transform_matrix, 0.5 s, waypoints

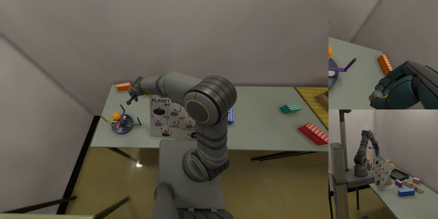R 405 348 212, 0 0 -100, 75 67 0, 12, tips 12 24 105, 18 49 106, 3 49 105. Base. Camera 7 161 752, 52 1 -86, 2 -100 0
matrix: -0.666 0.746 0.001 0.405 0.746 0.666 -0.002 0.348 -0.002 -0.001 -1.000 0.212; gripper: 0.012; thumb: 0.012 0.024 0.105; index: 0.018 0.049 0.106; middle: 0.003 0.049 0.105
base: 0.000 0.000 0.000

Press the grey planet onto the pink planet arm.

matrix: -0.720 0.694 -0.007 0.304 0.694 0.720 0.002 0.446 0.006 -0.003 -1.000 0.199; gripper: 0.000; thumb: 0.014 0.039 0.100; index: 0.017 0.038 0.102; middle: 0.004 0.046 0.104
